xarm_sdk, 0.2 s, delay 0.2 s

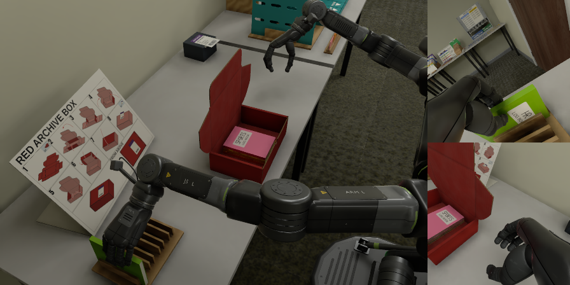R 579 -270 948, -16 39 -91, 93 38 0, 40, tips 15 20 124, 21 74 125, 4 74 125, -13 75 122, -28 77 110. L 677 543 883, 12 26 -96, 0 -96 -26, 7, tips 15 -35 124, 21 -57 126, 4 -57 125, -13 -56 123, -27 -59 109. Base. Camera 255 804 1647, 35 -63 -69, -89 -46 -3
right.set_servo_cartesian([578.6, -270.1, 947.8, -179.7, -24.8, 112.1])
right.set_gripper_position(351)
right.move_thumb(14.8, 19.7, 124.1)
right.move_index(20.9, 74.4, 125.2)
right.move_middle(4.1, 74.2, 125.5)
right.move_ring(-12.5, 75.1, 121.8)
right.move_little(-27.7, 76.8, 109.6)
left.set_servo_cartesian([677.2, 543.2, 882.5, -164.6, -6.4, -1.7])
left.set_gripper_position(64)
left.move_thumb(15.1, -34.6, 124.4)
left.move_index(21.4, -56.6, 126.0)
left.move_middle(3.7, -57.0, 124.9)
left.move_ring(-13.0, -56.4, 122.8)
left.move_little(-27.3, -59.2, 109.4)
base.move(0.0, 0.0, 0.0)

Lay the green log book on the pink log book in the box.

right.set_servo_cartesian([579.0, -269.9, 947.6, -179.7, -24.8, 112.1])
right.set_gripper_position(353)
right.move_thumb(14.9, 19.5, 124.1)
right.move_index(20.9, 74.4, 125.1)
right.move_middle(4.2, 73.8, 124.9)
right.move_ring(-12.6, 74.4, 121.8)
right.move_little(-27.8, 76.9, 109.6)
left.set_servo_cartesian([677.4, 542.3, 933.1, -164.5, -6.5, -1.5])
left.set_gripper_position(0)
left.move_thumb(17.1, -56.2, 116.2)
left.move_index(20.4, -44.9, 121.7)
left.move_middle(4.0, -52.7, 123.1)
left.move_ring(-12.3, -51.2, 120.9)
left.move_little(-27.6, -57.4, 108.8)
